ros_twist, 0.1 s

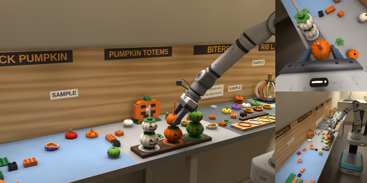R 341 -391 924, 53 -27 -80, -46 -89 0, 66. Base. Camera 1152 578 1334, -52 -82 -22, -84 54 1

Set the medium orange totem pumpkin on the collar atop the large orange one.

twist: {linear: {x: -0.002, y: 0.001, z: -0.005}, angular: {x: 0.00, y: 0.00, z: 0.00}}
gripper: {position: 0.080}
cmd_vel: {linear: {x: 0.000, y: 0.000}, angular: {z: 0.00}}
